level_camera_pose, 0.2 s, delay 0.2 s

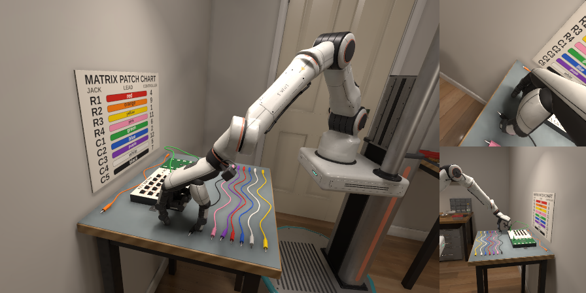R -71 392 448, -1 100 -6, -99 0 14, 46, tips 22 17 177, 22 107 178, 9 62 105, -14 57 94, -30 55 85. Base. Camera 413, 3 34 94, 100 -9 0
R482598362499600494401500514046t500500500i500500500m500500500r500500500l500500500 B500500500

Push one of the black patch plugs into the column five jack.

R482598363500600495401501517047t500505500i499511500
